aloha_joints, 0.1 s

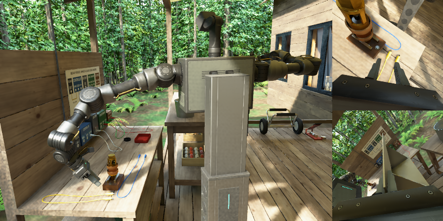R joints 96 83 -80 112 -32 44 -65, 483 -329 1364, 30 91 -29, 76 -42 -50, 3. L joints -33 77 -106 54 74 42 -138, -90 620 902, 11 -59 -80, -98 -19 1, 36. Torso joints 886. Base. Camera -1149 441 1471, 96 -15 -23, -16 -99 -3
[-0.568, 1.338, -1.858, 0.950, 1.288, 0.742, -2.409, 0.33, 1.684, 1.453, -1.393, 1.953, -0.564, 0.762, -1.137, 0.03, 0.886, 0.000, 0.000, 0.000]

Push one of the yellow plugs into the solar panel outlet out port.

[-0.564, 1.333, -1.856, 0.944, 1.285, 0.743, -2.409, 0.33, 1.675, 1.457, -1.395, 1.955, -0.540, 0.764, -1.130, 0.00, 0.886, 0.000, 0.000, 0.000]
